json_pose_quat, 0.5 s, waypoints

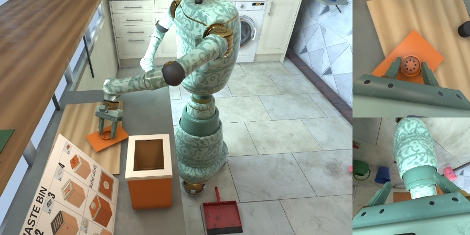R 189 -256 689, -33 55 -77, -87 -50 1, 110. L 628 296 897, 33 34 -88, 72 -69 0, 53. Base. Camera 637 1173 1672, -28 -72 -64, -93 36 1
{"right": {"position": [0.189, -0.256, 0.689], "rotation": [0.168, -0.813, 0.471, 0.298], "gripper": 0.110}, "left": {"position": [0.628, 0.296, 0.897], "rotation": [0.096, -0.892, -0.380, -0.225], "gripper": 0.053}, "base": [0.000, 0.000, 0.000]}

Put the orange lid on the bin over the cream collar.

{"left": {"position": [0.615, 0.325, 0.990], "rotation": [0.114, -0.855, -0.455, -0.221], "gripper": 0.043}}
